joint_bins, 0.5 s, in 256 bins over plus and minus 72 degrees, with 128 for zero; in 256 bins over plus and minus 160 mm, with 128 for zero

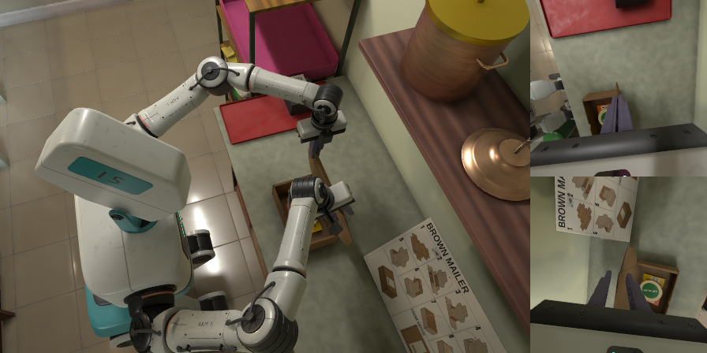R joints 134 20 -120 94 -77 65 -23, 566 -87 220, 50 0 -87, -87 -1 -50, 34. L joints 114 16 -107 58 -65 94 -51, 573 134 181, 0 0 -100, 100 1 0, 1. Torso joints 204. Base. Camera 229 -395 1215, 15 43 -89, 96 -29 2

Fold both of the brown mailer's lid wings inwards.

103 114 134 61 160 173 77 67 128 128 128 128 128 128 128 0 128 128 128 128
